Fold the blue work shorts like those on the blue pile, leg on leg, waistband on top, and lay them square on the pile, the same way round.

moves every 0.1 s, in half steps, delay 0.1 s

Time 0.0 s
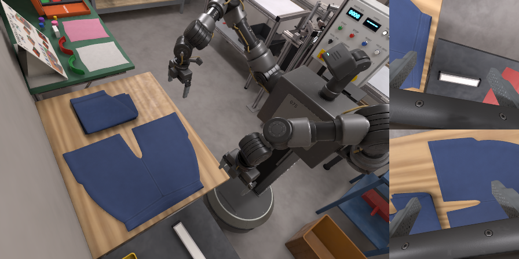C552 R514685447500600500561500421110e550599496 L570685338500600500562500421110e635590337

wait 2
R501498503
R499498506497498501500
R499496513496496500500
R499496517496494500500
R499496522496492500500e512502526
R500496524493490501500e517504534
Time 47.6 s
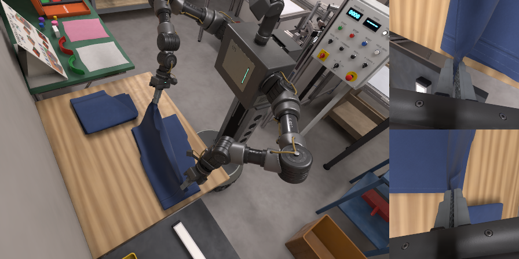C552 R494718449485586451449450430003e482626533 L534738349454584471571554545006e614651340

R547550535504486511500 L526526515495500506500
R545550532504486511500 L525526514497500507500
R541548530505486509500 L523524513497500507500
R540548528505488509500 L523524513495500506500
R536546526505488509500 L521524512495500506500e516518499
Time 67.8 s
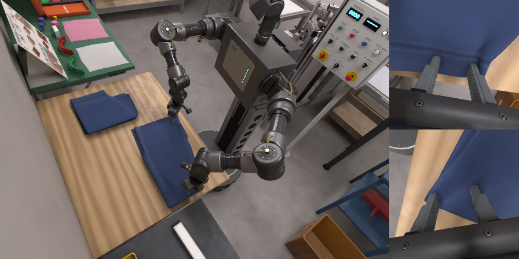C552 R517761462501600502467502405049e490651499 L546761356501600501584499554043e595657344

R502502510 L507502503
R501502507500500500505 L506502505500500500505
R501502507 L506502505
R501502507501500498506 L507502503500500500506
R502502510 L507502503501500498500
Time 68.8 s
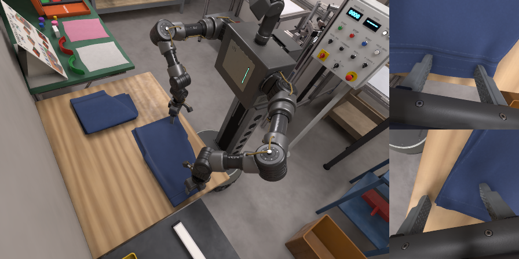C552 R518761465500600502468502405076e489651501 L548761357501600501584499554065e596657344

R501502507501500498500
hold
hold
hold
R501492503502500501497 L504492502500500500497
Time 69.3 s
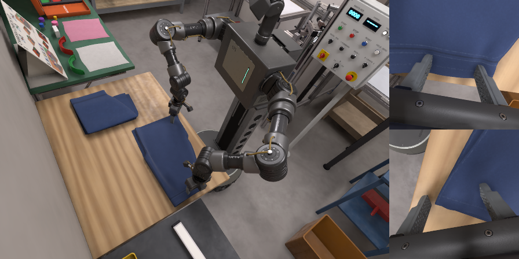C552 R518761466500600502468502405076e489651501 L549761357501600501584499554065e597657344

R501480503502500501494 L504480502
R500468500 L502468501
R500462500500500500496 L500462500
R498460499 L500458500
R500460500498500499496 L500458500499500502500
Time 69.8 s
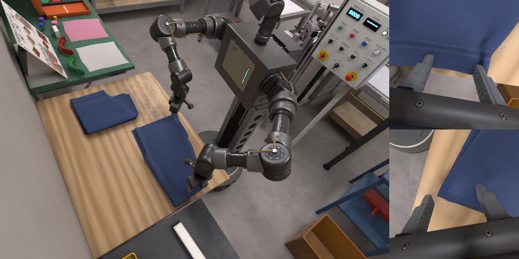C552 R518754466500600502468502405066e489645502 L549753357501600501584499554062e599653343

R500460500 L500460500
R500462500 L500464500500500500497
R500466500 L500466500e501474503
R500472500 L500472500
R500484500 L499482502
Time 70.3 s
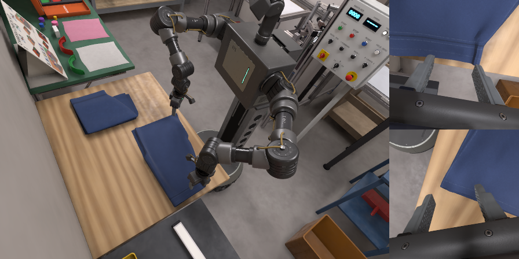C552 R518744466500600501468501405062e489638505 L549744357500600500584499554059e601647343

R500494500500500500497
R500500500 L500500500
hold
hold
hold
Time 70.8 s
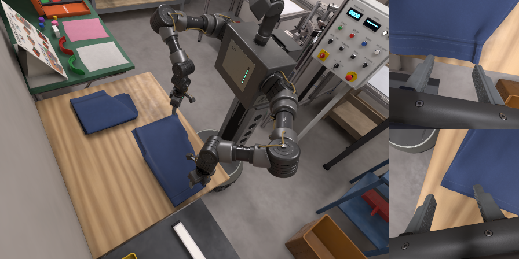C552 R518744466500600501468501405059e489637505 L549744357501600501584499554059e601647343

hold
R500496500 L500496500
R500486500e503484499 L500486500e500486500
R500472500e501468498 L500470500e500470500
R500456500e500454500 L499456502e500456500
R502446501e501448503 L501446503e503450499
R502448501e501450503 L502448501e503454499
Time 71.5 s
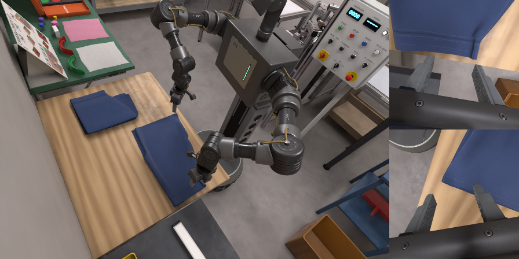C552 R518736466500600501468501405059e489629505 L549735358500600501584499554059e601639343

R500452500e499454502 L500452500e503456499
R500456500e499456502 L500456500e500456500
R500460500e500460500 L500462500e500458500
R499462502e500462500 L500462500e500460500
R499462502e500462500 L500460500e500462500
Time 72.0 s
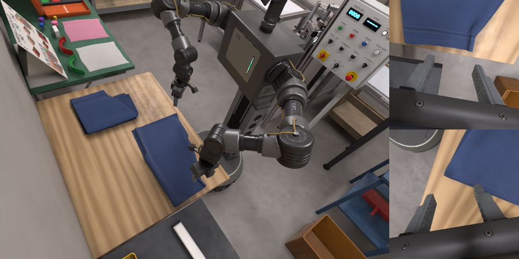C552 R518724466500600501468501405059e489618505 L549723357501600501584499554059e601628343

R500462500e500462500 L500460500e500462500
R500464500e500464500 L500464500e500464500
R500466500e500466500 L500466500e500464500
R500468500e498466499 L500466500e500466500
R500476500e497472496 L500474500e498470499
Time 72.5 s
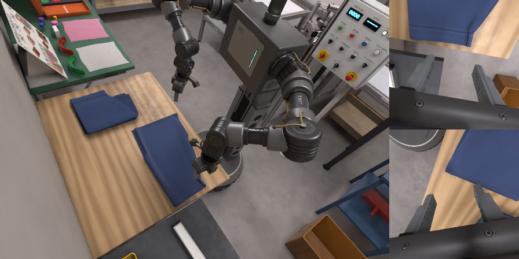C552 R518715466500600501468501405059e489609505 L549714357501600501584499554059e601619343

hold
hold
R500500500
R500496500
hold
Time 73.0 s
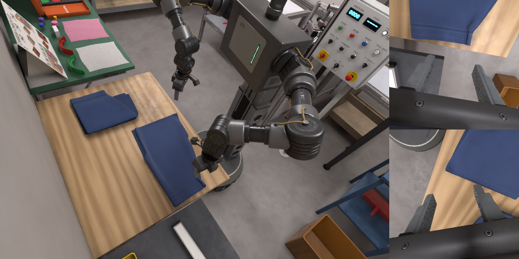C552 R518714466500600501468501405059e489607505 L549714357501600501584499554059e601617343

hold
B500500496
B500500488
L499500502 B500500476
B500500465
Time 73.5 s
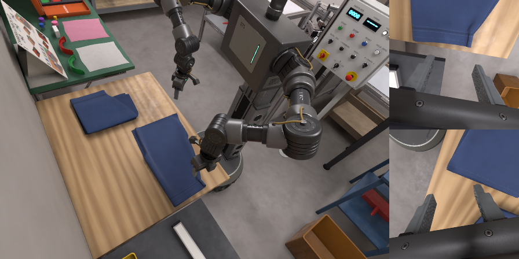C552 R517714470500600501463501407059e490607509 L543714360500600501587499550059e596617344

R497500505 L496498505 B500500454
B500500445
B500500436
L499500502 B500500430
L499500502499502502500 B500500425
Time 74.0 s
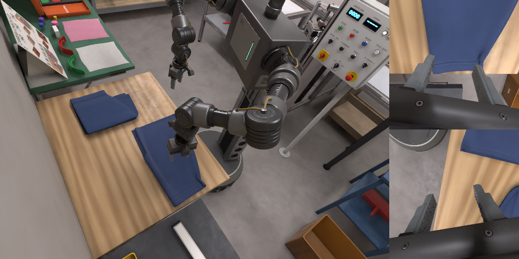C552 R513714490500600501446501416059e494607534 L517714377501600500595499532059e564617351

B500500420
B500500418
B500500417
R501500503500502500500 L501498503 B500500419
B500500422
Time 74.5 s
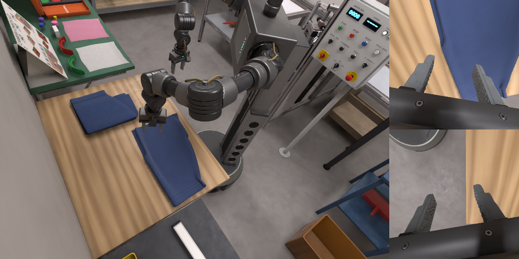C552 R514714520501600501424501435059e510607568 L485714411500600500600500502059e523617372

B500500427
B500500433
R501498498 B500500441
L501500498 B500500450
B500500460
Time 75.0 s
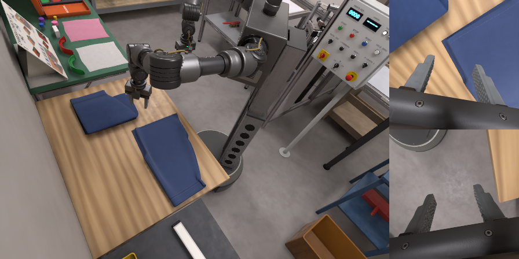C552 R522714543501600501411501455059e528607591 L469714444500600500598500479059e496617397

L502500496500498500500 B500500470
R499500497 B500500481
R499500497500498500500 L502500496 B501500493
R500500496 L500500496 B508500499
B520500501
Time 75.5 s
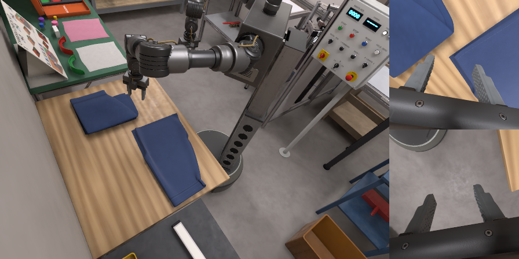C552 R524714549501600501408501460059e533607596 L464713452500600500597500474059e489617404

B534500501
B546500501
B556500500
B562500500
B563500500
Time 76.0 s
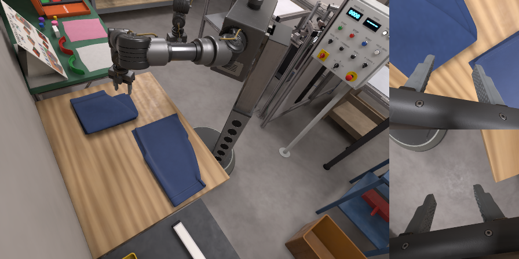C552 R497714559501600500408501460059e510607605 L438714462500600500597500474059e467617413

B561500501
B556500501
B548500500
B538500500
B524500500
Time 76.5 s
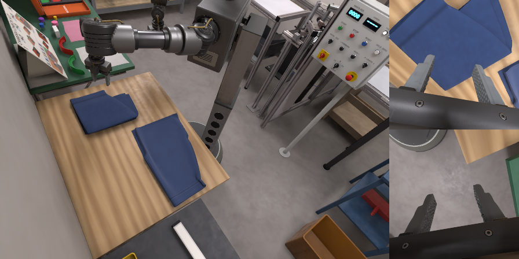C552 R475715567501600500408501460059e485607614 L416714471500600500597499474059e441617422

B511500501
B502500507
B499500518
L506498496 B500500533
B500500546
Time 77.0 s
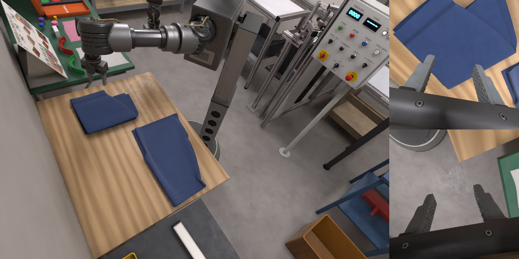C552 R471714564501600500410501455059e477607611 L417713464500600500598500479059e444617417

R493502497 L495504496 B500500557
B500500565
B500500573
L505496498 B500500576
B500500579
